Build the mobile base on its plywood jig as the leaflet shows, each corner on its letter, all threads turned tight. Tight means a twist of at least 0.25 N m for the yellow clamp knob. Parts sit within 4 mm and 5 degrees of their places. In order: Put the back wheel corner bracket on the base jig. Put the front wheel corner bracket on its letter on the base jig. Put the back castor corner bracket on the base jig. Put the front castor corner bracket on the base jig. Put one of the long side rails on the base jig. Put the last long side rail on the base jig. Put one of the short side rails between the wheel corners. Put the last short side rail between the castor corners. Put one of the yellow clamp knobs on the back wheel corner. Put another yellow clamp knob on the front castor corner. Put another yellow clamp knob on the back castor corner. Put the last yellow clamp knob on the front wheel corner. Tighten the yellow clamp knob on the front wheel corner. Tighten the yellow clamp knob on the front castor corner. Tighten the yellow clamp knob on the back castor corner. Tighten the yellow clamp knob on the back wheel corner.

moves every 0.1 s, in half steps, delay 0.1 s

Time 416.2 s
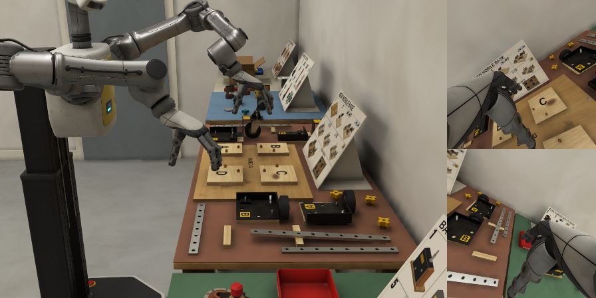C519 R479608538504600500595496468104t509490633i525612635m507613635r489613631e377539506 L523606661500600500400500497104t509510633i525388635m506387635r489387631e473528740

B544481487
B538483489
B532486491
B526489493
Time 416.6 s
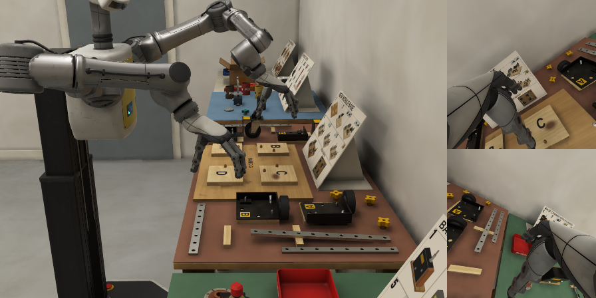C519 R493608526504600500594496465104t509490633i525612635m507613635r489613631e390539498 L542606647500600500400500500104t509510633i525388635m506387635r489387631e494528728

B520492494
B513495496
hold
hold
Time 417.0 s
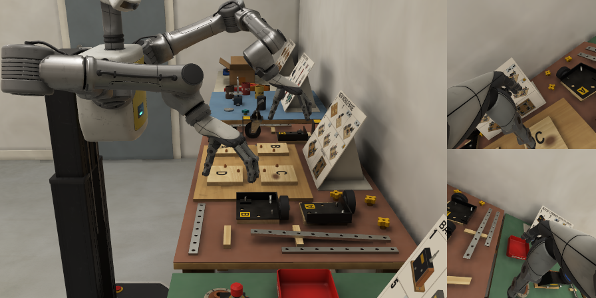C519 R500608521504600500593496463104t509490633i525612635m507613635r489613631e396539494 L551606641500600500400500502104t509510633i525388635m506387635r489387631e505528723

hold
hold
hold
hold
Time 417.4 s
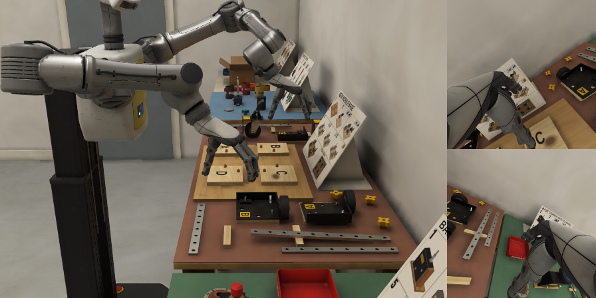C519 R499608521504600500593496463104t509490633i525612635m507613635r489613631e396539494 L550606641500600500400500502104t509510633i525388635m506387635r489387631e505528723

hold
hold
hold
L493502498498494501500t500497501i500503501m500503500r500503500
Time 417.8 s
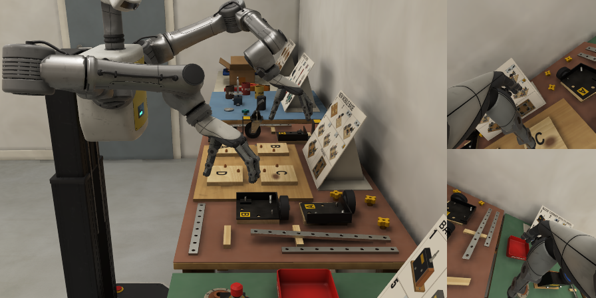C519 R500608521504600500593496463104t509490633i525612635m507613635r489613631e396539494 L550606641500600500400500502104t509510633i525388635m506387635r489387631e505528723

L489510491496486499500t501494501i500507501m500507500r500507500
L481522479494472500500t501491500i500510500m500510500r500510500
L474532470492458500500t502490500i500510500m500511500r500511500
L467538462490448503500t502491499i500509499m500511500r500511500
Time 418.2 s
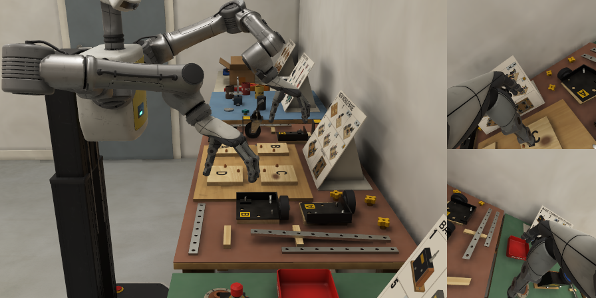C519 R500608521504600500593496463104t509490633i525612635m507613635r489613631e396539494 L548609639500600498400500492093t510504634i525395636m506394635r489393631e506529719

L464542459489444503500t502491500i500509500m500511500r500510500
L462544457487442506500t502490500i500510500m500511500r500510500
L462544459487442506500t502489500i500511500m500511500r500511500
L462544459488442508500t502489500i500511500m500511500r500511500
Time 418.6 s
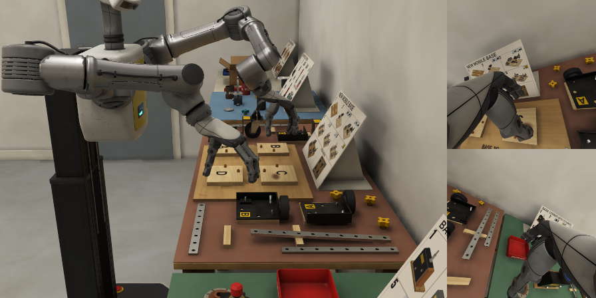C519 R499608521504600500593496463104t509490633i525612635m507613635r489613631e396539494 L542617630499599489411495454068t512492634i525407636m506408635r489407631e510535704

L462544459488442510500t502489500i500511500m500511500r500511500
L464544459488442510500t502490501i500511500m500511500r500511500
L464544459488444510500t501491501i500511500m500511500r500511500
L465544460487446512500t501491500i500505500m500505500r500505500
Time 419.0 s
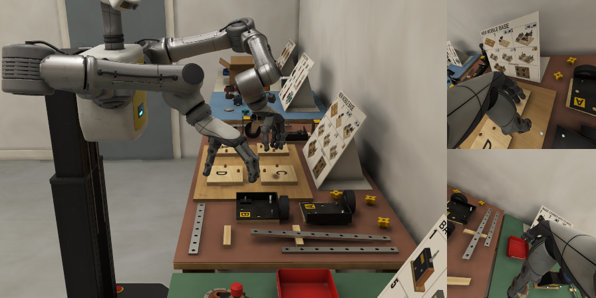C519 R500608521504600500593496463104t509490633i525612635m507613635r489613631e396539494 L534627620499598481438485423041t514479634i525421636m506422635r489421631e512544690

L466542464487450512500t501497500i500504500m500504500r500504500
L469546466490452514500i500501500m500501500
L469552468490454514500t500497499i500504499m500502499
L472564469490460514500t500499500i500501500m500501500
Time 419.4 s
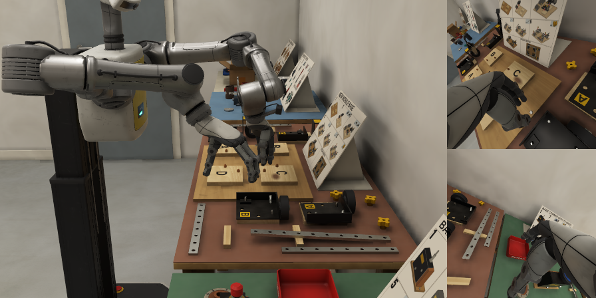C519 R499608521504600500593496463104t509490633i525612635m507613635r489613631e396539494 L528636612500596473472474408028t515472634i525428636m506428635r489428631e512556682

L478570475491468511500t500497500i500502500m500501500
L485560486495480506500t500494499i500503500m500502500
L493540496498492501500t500499500i500499500m500499500
L496520501i500499500m500499500
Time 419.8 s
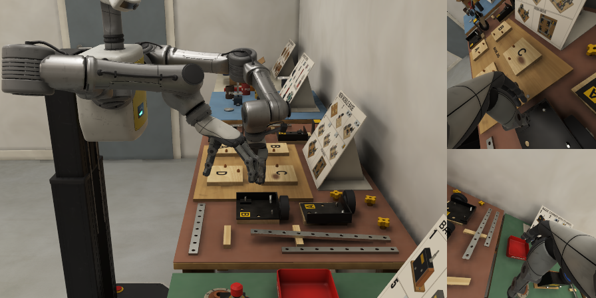C519 R500608521504600500593496463104t509490633i525612635m507613635r489613631e396539494 L523650606499595468497468405023t515469634i525430635m506430635r489428631e511569677

L499506502498500501500i500498500
hold
hold
hold
